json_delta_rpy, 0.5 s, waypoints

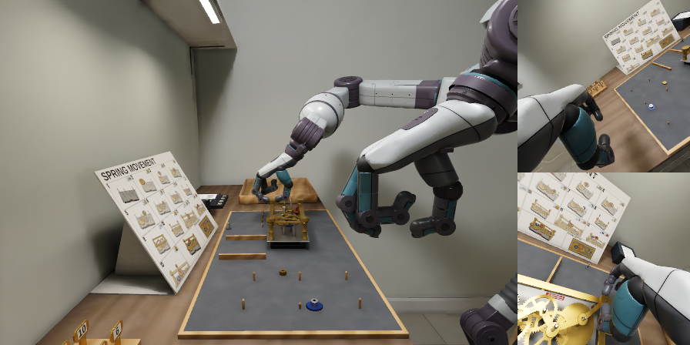R 779 -162 88, -1 0 -100, 95 -30 -1, 7, tips 21 39 132, 30 75 135, 9 56 79. L 636 474 208, 0 0 -100, -100 9 0, 19, tips 25 -31 133, 25 -85 136, 9 -55 92. Base. Camera 794 851 357, 3 -99 -16, -100 -2 -3

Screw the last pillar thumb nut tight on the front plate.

{"right": {"position": {"x": 0.6, "y": -1.4, "z": -0.8}, "rotation": {"roll": -0.1, "pitch": -0.3, "yaw": -0.2}, "grip": 0.07, "thumb": {"thumb_x": 0.0, "thumb_y": -1.1, "thumb_z": 0.0}, "index": {"index_x": 0.0, "index_y": 1.1, "index_z": 0.1}, "middle": {"middle_x": 0.0, "middle_y": 0.1, "middle_z": 0.0}}, "left": {"position": {"x": -0.1, "y": -1.2, "z": 0.8}, "grip": 0.15, "thumb": {"thumb_x": -0.2, "thumb_y": 0.2, "thumb_z": 0.0}, "index": {"index_x": -0.3, "index_y": 0.3, "index_z": -0.5}, "middle": {"middle_x": 0.0, "middle_y": 0.2, "middle_z": -0.5}}, "base": {"forward": 0.0, "left": -0.1, "turn_left": 0.0}}
